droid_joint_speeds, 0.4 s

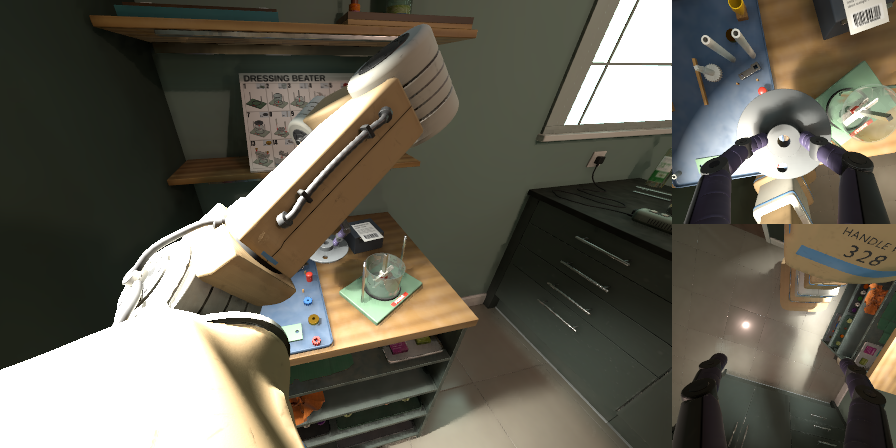R joints 170 19 -118 104 -84 71 68, 256 -203 426, 0 0 -100, 0 100 0, 126, tips 0 -74 146, 0 74 147. L joints 126 -1 101 113 60 22 -51, 293 545 199, 5 14 -99, 91 -42 -1, 33, tips 0 25 145, 0 -25 146. Torso joints 535. Base. Head 61 31. Camera 62 79 568, 42 75 -52, 87 -49 0

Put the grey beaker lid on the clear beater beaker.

[-0.02, 0.02, 0.02, 0.03, 0.01, -0.02, 0.04, 0.00, 0.000, 0.000, 0.000, 0.000, 0.000, 0.000, 0.02, -0.03, 0.67, -1.03, -0.18, 0.66, 2.24, 0.85, 0.000, 0.000, 0.000, 0.000, 0.000, 0.000, 0.005, 0.000, 0.000, 0.000, 0.00, 0.00]
